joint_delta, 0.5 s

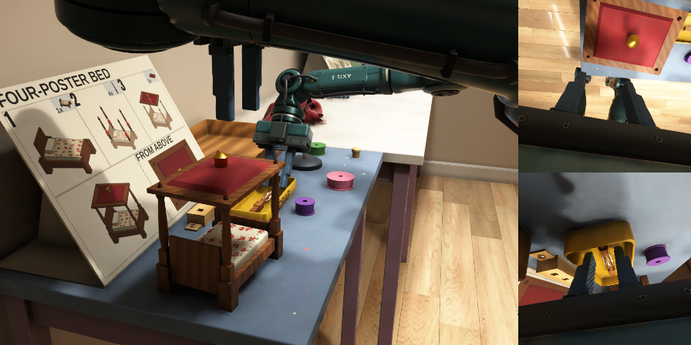R joints 64 39 -66 47 -74 84 -97, 559 -278 27, -8 57 -82, -99 -14 0, 27. L joints 99 24 -81 96 99 -101 75, 439 59 262, 1 0 -100, 1 -100 0, 50. Torso joints 364. Base. Camera 136 566 391, 45 -83 -34, -88 -48 0

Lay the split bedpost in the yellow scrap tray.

R543565515622512544593508 B500500500
